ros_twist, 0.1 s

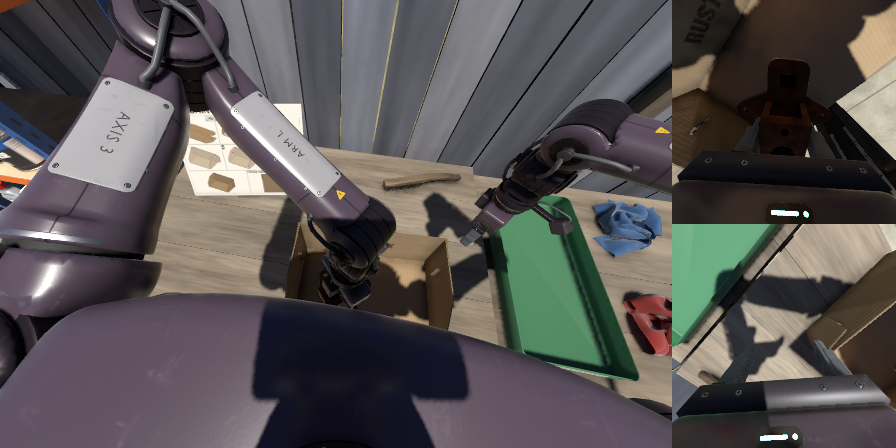R 447 -282 189, 1 -1 -100, -78 62 -2, 84. L 247 27 134, -8 9 -99, -74 -68 0, 56. Base. Camera 123 10 679, 49 10 -87, 19 -98 0

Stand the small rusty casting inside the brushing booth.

right_twist: {linear: {x: 0.000, y: 0.000, z: 0.000}, angular: {x: 0.00, y: 0.00, z: 0.00}}
right_gripper: {position: 0.084}
left_twist: {linear: {x: -0.003, y: 0.000, z: -0.075}, angular: {x: 0.00, y: 0.00, z: 0.00}}
left_gripper: {position: 0.046}
cmd_vel: {linear: {x: 0.000, y: 0.000}, angular: {z: 0.00}}
